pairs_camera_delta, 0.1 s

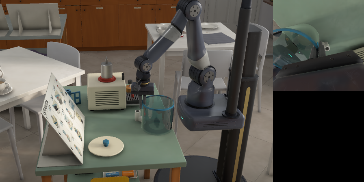R 29 75 1794, -1 91 43, -100 -4 5, 5. Base. Camera 951, 1 -90 -43

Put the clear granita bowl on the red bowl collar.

position x=+0 y=+0 z=+1 rotation rx=+0.0 ry=+0.0 rz=+0.2 grip=-5 | base forward=+0 left=+0 turn_left=+0.0
